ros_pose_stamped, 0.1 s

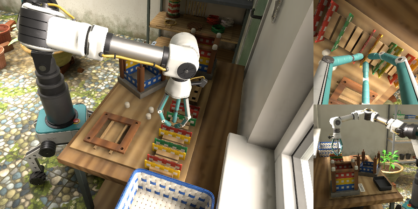R 529 -590 871, 0 1 -100, -46 -89 -1, 13, tips 0 -14 200, 11 6 199, -11 7 199. Base. Camera 330 -1150 1481, 17 73 -67, 98 -19 5
pose: {position: {x: 0.5291, y: -0.5900, z: 0.8710}, orientation: {x: -0.971, y: 0.239, z: 0.003, w: 0.007}}
gripper: {position: 0.0135}
thumb: {thumb_x: 0.0000, thumb_y: -0.0135, thumb_z: 0.1996}
index: {index_x: 0.0110, index_y: 0.0064, index_z: 0.1993}
middle: {middle_x: -0.0114, middle_y: 0.0066, middle_z: 0.1994}
base: {forward: 0.0000, left: 0.0000, turn_left: 0.000}

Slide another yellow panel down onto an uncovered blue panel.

pose: {position: {x: 0.5334, y: -0.6079, z: 0.8561}, orientation: {x: -0.965, y: 0.262, z: -0.001, w: 0.000}}
gripper: {position: 0.0132}
thumb: {thumb_x: 0.0000, thumb_y: -0.0131, thumb_z: 0.1996}
index: {index_x: 0.0111, index_y: 0.0064, index_z: 0.1993}
middle: {middle_x: -0.0115, middle_y: 0.0066, middle_z: 0.1993}
base: {forward: 0.0001, left: 0.0000, turn_left: 0.000}
